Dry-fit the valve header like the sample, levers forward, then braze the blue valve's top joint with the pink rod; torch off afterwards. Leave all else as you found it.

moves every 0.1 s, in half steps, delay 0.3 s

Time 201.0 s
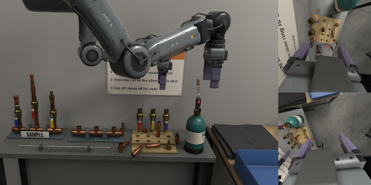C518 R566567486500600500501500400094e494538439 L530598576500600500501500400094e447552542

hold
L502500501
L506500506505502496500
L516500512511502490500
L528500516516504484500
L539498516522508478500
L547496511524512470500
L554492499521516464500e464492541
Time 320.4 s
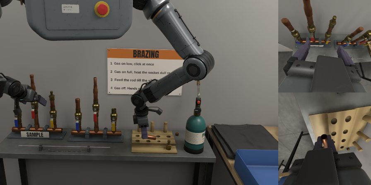C518 R509657555508599513497487599020e556551494 L376617557514562577598500482094e363558428

R466458519510518531500
R467458520511516532500
R467460520511516532500
R467460520511516532500
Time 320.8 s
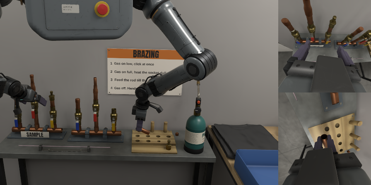C518 R501648559486597521514480597020e556549486 L376617557514562577598500482094e363558428

R466456519511516532500
R468456518511518529500
R467456520512518530500
R467458520511518532500
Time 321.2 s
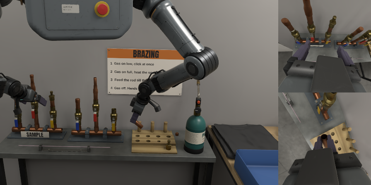C518 R494639564466588532531478592020e555546480 L376617557514562577598500482094e363558428

R469458521511516532500
R468458523511516532500
R466462522510516531500
R464464521510516531500
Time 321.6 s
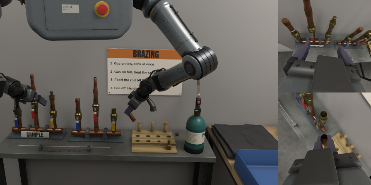C518 R487629568452575545548480585020e551546474 L376617557514562577598500482094e363558428

R465466524511518532500
R464472525511518532500
R460474525512516530500
R461478526511516529500
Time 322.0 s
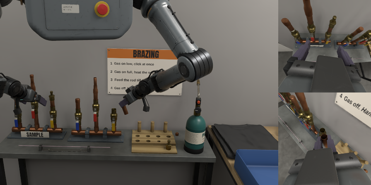C518 R479620573442558557563487577020e545548470 L376617557514562577598500482094e363558428

R470484519509514524500
R479490516506510517500
R489494507
R496498502501500503500
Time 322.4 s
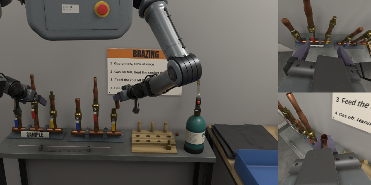C518 R471615579439539569574497567020e535552468 L376617557514562577598500482094e363558428

hold
hold
R500514500
R500526500
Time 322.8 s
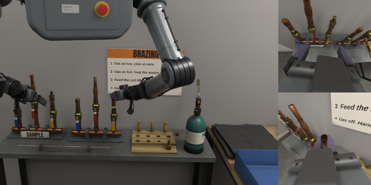C518 R469614580439534571576500565020e533553468 L376617557514562577598500482094e363558428

R500528500501500498500
R501524498
hold
R500502500
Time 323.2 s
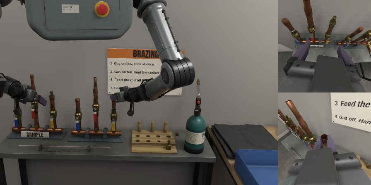C518 R469618580439534571576500565020e533554470 L376617557514562577598500482094e363558428

hold
hold
R500508500
R500516500
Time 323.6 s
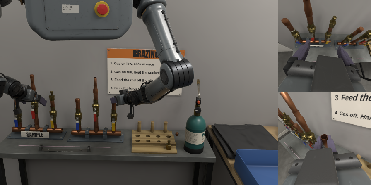C518 R469620580439534571576499565020e533555470 L376617557514562577598500482094e363558428

R500518500498500499500
R501518498
R503520495498500499500
R505524491495500497500
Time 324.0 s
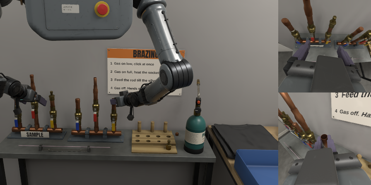C518 R469623580439535571576499565020e532555471 L376617557514562577598500482094e363558428

R505530491
R504536489492500493500
R505538487
hold
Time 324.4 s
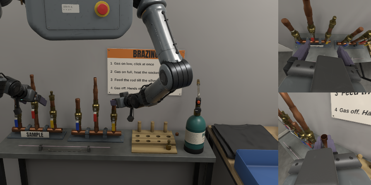C518 R469623580438533572576500565020e532556472 L376617557514562577598500482094e363558428

hold
R503526490491502492500e490502497
R504514493492502493500e491500495
R502502497494500494500
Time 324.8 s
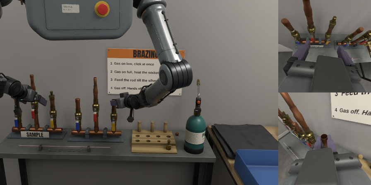C518 R469623580438532572576500565020e532556472 L376617557514562577598500482094e363558428

R501494498496500495500
R500490500
hold
R503498499500500500500
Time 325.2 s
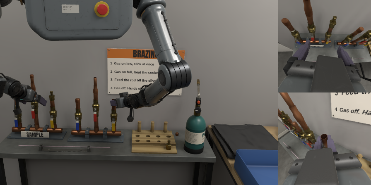C518 R469623580439534572576499565020e531556471 L376617557514562577598500482094e363558428

hold
hold
R500506500
R501510498
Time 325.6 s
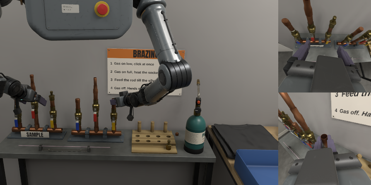C518 R469622580439534572576500565020e531555471 L376617557514562577598500482094e363558428

R502512497498500499500
R505514496497500498500
hold
hold
